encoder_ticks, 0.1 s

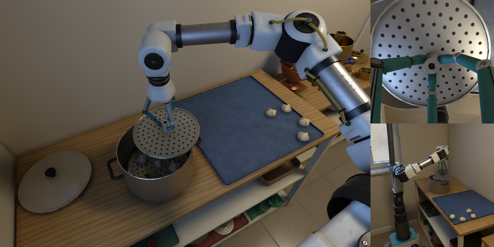R joints 117 11 -105 73 -71 86 -2, 581 65 231, 9 -4 -99, -49 -87 -1, 21, tips 0 -18 199, 14 8 199, -15 8 199. Torso joints 322. Base. Camera 72 262 799, 61 -33 -72, -51 -86 -4
3374,2171,850,2879,1238,3028,2027,21,0,-18,199,14,8,199,-15,8,199,322,0,0,2048

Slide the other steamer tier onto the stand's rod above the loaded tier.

3368,2100,860,2843,1244,3026,2065,7,0,-5,195,-1,-2,192,1,-2,193,322,0,0,2048
